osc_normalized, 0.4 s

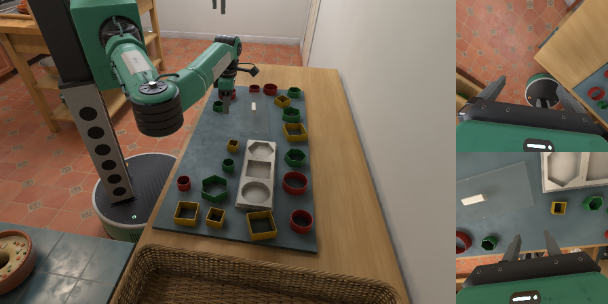R 361 -394 936, 0 0 -100, -48 -88 1, 48. L 602 293 1080, 0 0 -100, 0 -100 0, 110. Base. Camera 42 -1161 1448, 29 69 -66, 92 -39 0

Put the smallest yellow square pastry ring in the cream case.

[-0.074, -0.446, -0.281, 0.000, -0.001, -0.231, 0.13, -0.001, -0.002, 0.001, 0.000, 0.000, 0.000, -1.00, 0.000, 0.000, 0.000]
